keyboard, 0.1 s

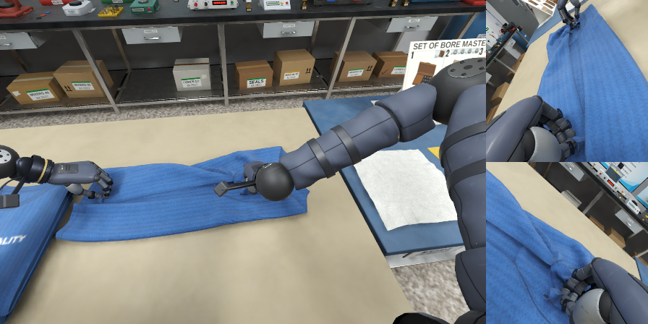R 24 518 347, -1 100 4, -19 -4 98, 0, tips 16 50 118, 21 61 125, 4 58 124, -12 58 122, -27 60 109. L -408 524 333, 4 100 2, -88 4 -46, 0, tips 16 -43 122, 21 -57 124, 4 -55 123, -12 -56 122, -28 -58 109. Base. Head -7 49. Camera 546, 0 75 66, 100 0 0

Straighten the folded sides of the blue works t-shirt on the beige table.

R> thumb 1 1 -1 ring 0 -1 0 little 0 -2 0 L> d1 w1 index 0 1 0 ring 0 1 0 little 0 1 0
